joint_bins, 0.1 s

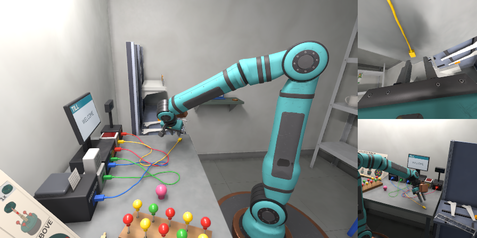R joints 50 -4 125 -43 64 109, 281 -475 819, -45 -42 -79, 67 -74 2, 31. Camera 703 370 1249, -43 -83 -34, -89 45 3

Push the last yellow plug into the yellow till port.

129 128 128 128 128 127 72
